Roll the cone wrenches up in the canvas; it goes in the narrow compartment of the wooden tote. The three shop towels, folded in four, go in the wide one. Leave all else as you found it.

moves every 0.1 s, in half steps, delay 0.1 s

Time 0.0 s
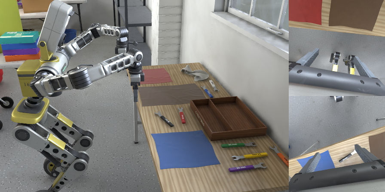C527 R489671577500600500496500600110e432626534 L466670677500600500504500400110e418626730

hold
B501500497
B502500490
B504500480
R499500498 B507500469
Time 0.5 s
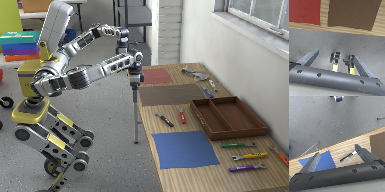C527 R488671574500600500499500600110e430626532 L468670674500600500501500400110e422626729

L501500497 B510500459
B512499450
R499500498 B513499442
B514499435
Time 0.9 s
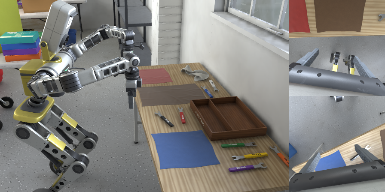C527 R484671555500600500513500599110e420626522 L478670657500600500487500401110e441626718

B516499429
B517499424
L501500497 B518499421
B518499419
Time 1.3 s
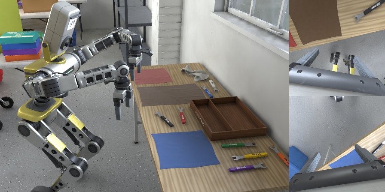C527 R472671528500600500535500594110e403626511 L490670629500600500465500406110e466626697

R499500498 B518498419
B518498420
B517499422
B516499426
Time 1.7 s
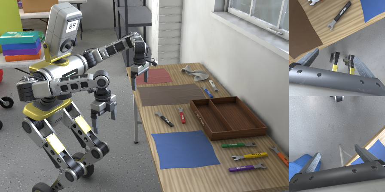C527 R453671503500600500556500583110e382626502 L494670597500600500444500417110e488626668

R501500502 B515499431
B514499437
B513500444
L501500502 B511500453
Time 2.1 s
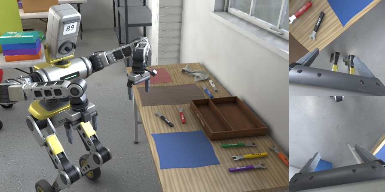C527 R434671487500600500571500571110e364626500 L492670571500600500429500429110e499626642

R501500502 L501500502 B509500462
B506499471
R503500501 L501500502 B504499481
hold
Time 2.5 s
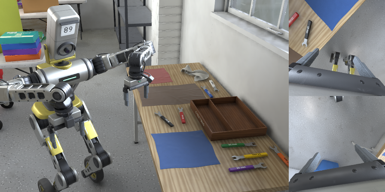C527 R424671480500600500577500564110e355626500 L490670559500600500423500436110e503626629

R503498501 L501500504 B504501499
L501500502 B512501501
B522500500
B531500500
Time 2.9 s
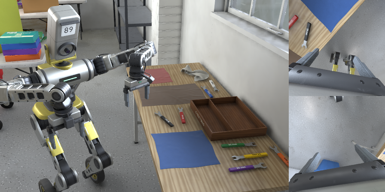C527 R427670477500600500577500564110e358626496 L493670556500600500423500436110e506626626

B539500500
B547500500
B554500500
B559500500
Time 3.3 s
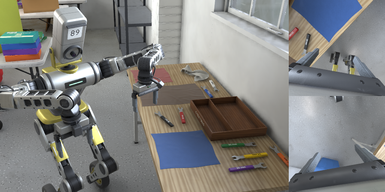C527 R439670462500600500577500564110e371626481 L505670541500600500423500436110e519626611

B564500500
B567500500
B570500501
B571500501
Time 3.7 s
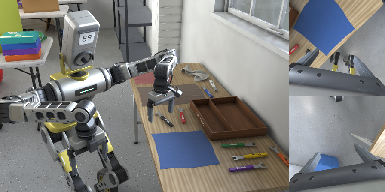C527 R458671440500600500577500564110e389626459 L523670519500600500423500436110e537626589

B570500500
B568500500
B566500500
B562500500
